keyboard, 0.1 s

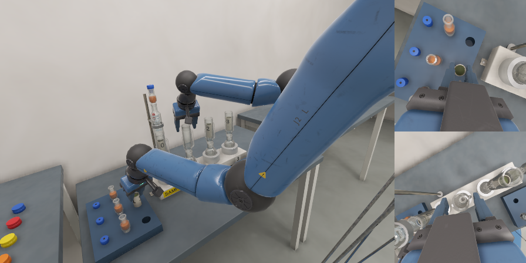R -75 283 744, -14 87 47, 96 0 29, 61. L -269 453 548, -37 87 34, 68 0 73, 27. Camera 533, -4 39 92, 100 9 0

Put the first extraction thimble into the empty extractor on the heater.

R> d2 r9 L> d2 r10 x1
